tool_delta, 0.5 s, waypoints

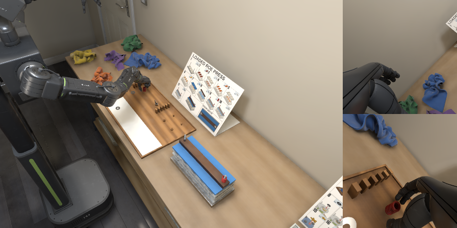R -171 1042 1261, 0 100 0, 66 0 75, 36, tips 13 15 105, 20 64 105, 5 64 105, -8 34 55, -18 33 50. L -460 630 1487, 18 98 9, -87 20 -46, 81, tips 13 10 103, 18 -89 104, 3 -90 105, -11 -90 102, -24 -88 86. Base. Camera 1082, 0 71 70, 100 0 0

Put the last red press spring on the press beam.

R500499511500500500492t500507500i500495500m500495500r500500500l500500499 L500500500 B500500500
